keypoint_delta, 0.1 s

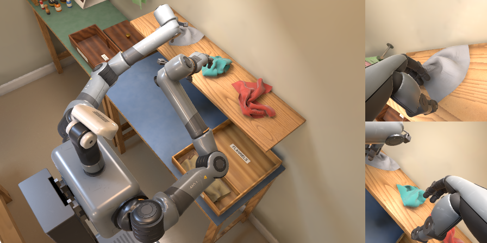R 100 914 878, 16 96 23, 54 -28 80, 70, tips 17 4 124, 27 89 125, 6 90 125, -16 90 121. L 5 1003 1192, 4 100 3, -12 3 -99, 44, tips 17 -17 124, 26 -77 125, 6 -77 124, -15 -78 121. Base. Camera 2259, 4 82 57, 100 -5 0

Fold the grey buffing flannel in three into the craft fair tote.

R500500500502499504497501496t500500500i500500500m500500500r500500500 L503504503502500493499501502t500500500i500499500m500500500r500500500 B500500500
